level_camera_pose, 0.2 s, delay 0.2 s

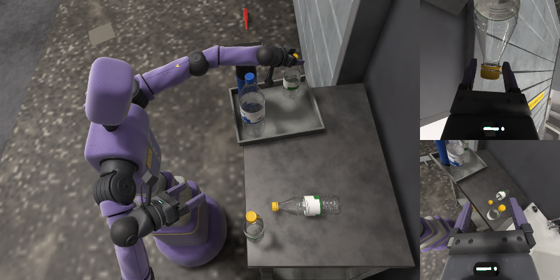R -168 710 262, 70 40 59, 71 -43 -55, 68. L 165 880 813, 63 63 44, -57 0 82, 46. Camera 1085, -15 86 49, 99 17 0
R458677316570540559571457445068 L541720453563563544443500582046

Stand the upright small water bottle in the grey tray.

L540703447566564540441511580068
